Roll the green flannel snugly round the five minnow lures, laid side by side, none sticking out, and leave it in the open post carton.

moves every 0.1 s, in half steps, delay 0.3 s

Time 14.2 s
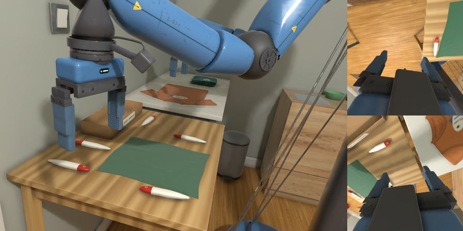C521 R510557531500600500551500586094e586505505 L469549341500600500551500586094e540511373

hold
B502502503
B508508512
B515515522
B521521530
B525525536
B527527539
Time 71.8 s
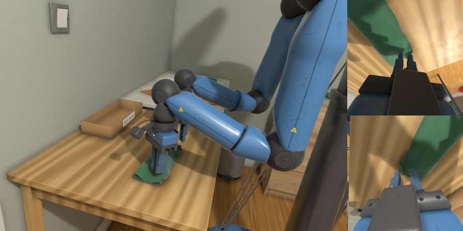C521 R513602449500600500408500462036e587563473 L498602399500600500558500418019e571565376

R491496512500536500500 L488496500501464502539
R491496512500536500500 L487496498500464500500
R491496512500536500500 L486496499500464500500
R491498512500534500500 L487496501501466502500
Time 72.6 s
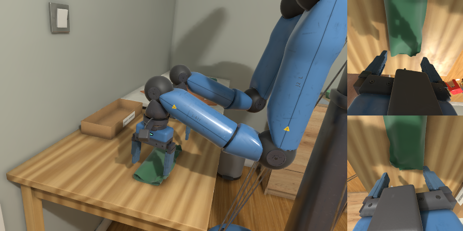C521 R508600454500600500401500515094e584562473 L492600399498600501592502461094e567565377

R499498503500506500500
L500498500500498500500
hold
R500500500 L500500500
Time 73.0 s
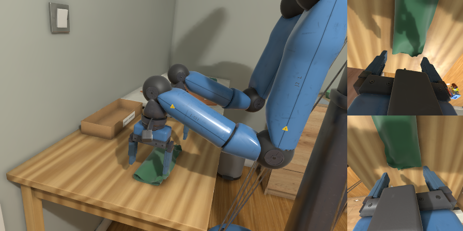C521 R507600455500600500404500528094e582562473 L491600399498600501596503472094e566565377

R500502500500500500478 L500502500500500500484
R496506500 L500508500
R493514499 L501516502499500498500
R489526501 L499526503498500497500
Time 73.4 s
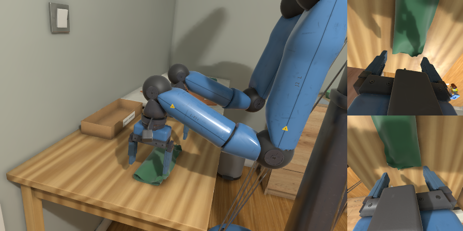C521 R507600455500600500404500528094e582562473 L491600399498600501596502473094e566565377

R486536503 L497534502
R488538502 L498538501
R496534500 L500536500
R500526500 L502526499
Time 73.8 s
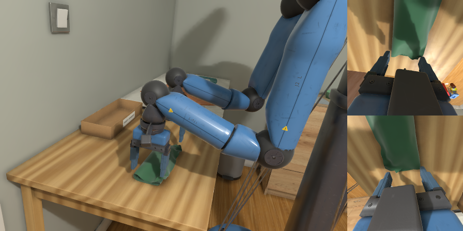C521 R505604455500600500404500528072e582562473 L491605399499600500596501473078e566565377

R500518500500500500490 L502516499500500500490
R501510497500500500490 L501508502500500500490
R501504497500500500490 L499506503500500500490
R498504497500500500490 L500506504500500500490
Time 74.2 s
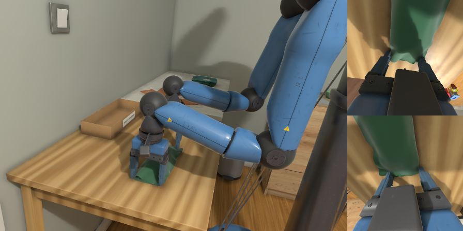C521 R504611456500600500404500528072e581562473 L491611399500600500596500473071e567565377

R497504495500500500490 L499506507500500500490
R496504493501500502490 L500504509500500500490
R495504491501500502490 L500504509501500502490
R495504491500500500490 L503506510501500502490
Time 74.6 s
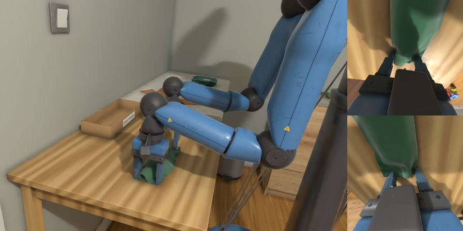C521 R504612455501600500404501528052e581561473 L491612400500600499596500473052e567565377

R497504490500500500490 L503506510500500500490
R496504493500500500490 L502506508502500499490
R497504495500500500490 L498506505502500499490
R498504497500500500490 L499506503500500500490
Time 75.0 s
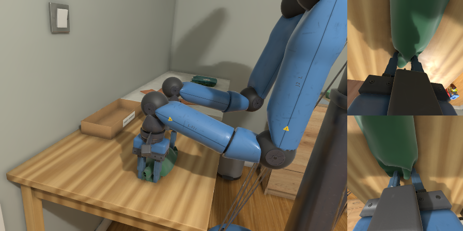C521 R504612453500600500404500528032e580561472 L492612401500600499596500473032e567565377

R499504498500500500490 L501506502500500500490
R498504501501500502493 L500506500500500500490
R498504501501500502493 L500506500500500500494
R500506500500500500500 L500506500500500500495
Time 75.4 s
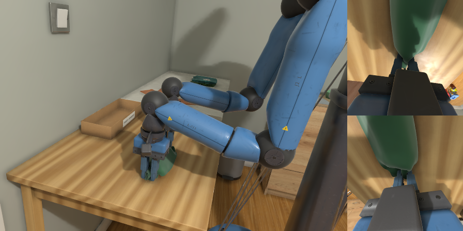C521 R503612452501600500404501528013e580561472 L492612402500600500596500473013e566565377

hold
hold
hold
hold
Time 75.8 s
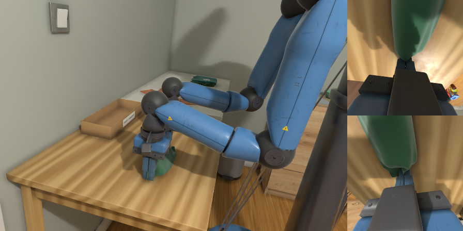C521 R503612452500600500404500528005e580561472 L492611402500600500596500473007e566565377

hold
hold
hold
hold
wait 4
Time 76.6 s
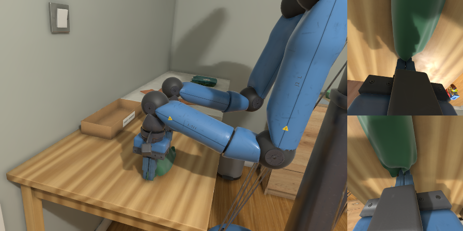C521 R503612452500600500404500528005e580561472 L492611402500600500596500473007e567565377

R499496503 L501496502
R498482505 L500484504
R493460508 L493460508
R491440512501500502500 L489440513501500502500
R487428519500500504500 L487428519506500510500
R483426523500500509500 L485426522508500518500
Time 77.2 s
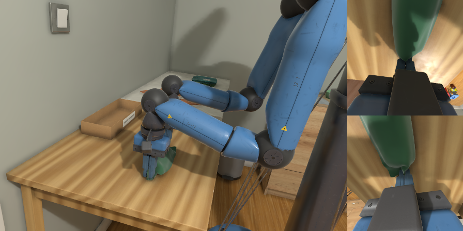C521 R503609453500600500404500528004e580561472 L492609403500600500596500473007e566565378

R476430532501500513500 L477430533509500520500
R469440543501500518500 L469438543508500518500
R460456555502498512500 L460454555505500513500
R452470566504498507500 L451470564504498507500
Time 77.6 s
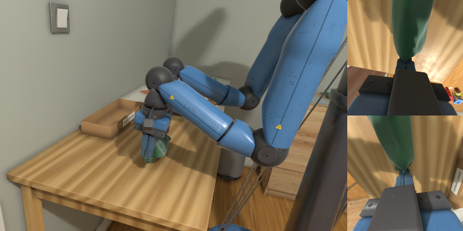C521 R499593457494600500404494528004e577560472 L488593407490599504596511473007e563565379

R448484571504498500500 L447486569500498500500
R448494571504498495500 L445494570498498497500
R448498571503500501500 L445498570497498495500
R448498571504500507500 L448498571494498494500
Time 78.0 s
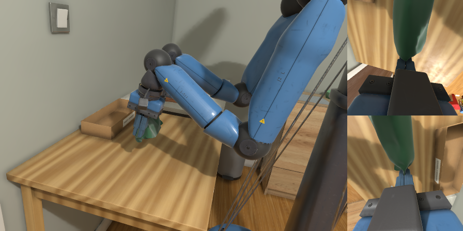C521 R490584470486599502405486527004e572559475 L478584420482598507595519475007e554563383

R448498571503498510500 L450498570497498499500
R448498571503498510500 L448498571502498508500
R448498571504498511500 L448498571504500511500
R448498571504498511500 L447498569504500511500
